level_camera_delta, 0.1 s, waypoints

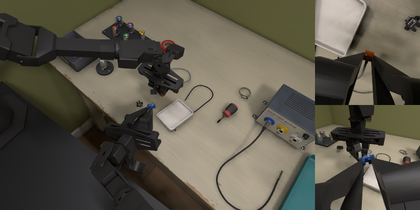R -23 507 282, 44 25 86, 87 -34 -35, 12. L 20 602 414, 12 99 6, -81 7 59, 12. Camera 664, 0 86 51, 100 0 0

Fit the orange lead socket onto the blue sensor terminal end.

R506499525502501496490 L505467505489493493489
